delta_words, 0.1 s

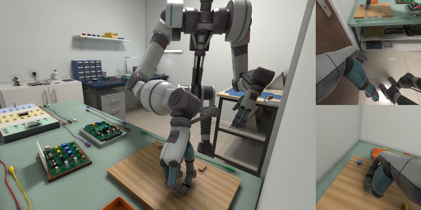R 82 353 346, 25 94 -23, -67 0 -74, 3, tips 24 40 134, 27 74 135, 9 54 84. L 448 326 838, -22 88 42, 33 -34 88, 119, tips 21 14 152, 30 -130 154, 6 -130 154. Base. Camera 376, 1 31 95, 100 -2 0

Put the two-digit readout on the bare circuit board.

R up 1 close 3t501512495i502490495m500500496 L right 0t500500500i500500500m500500500 B500500500
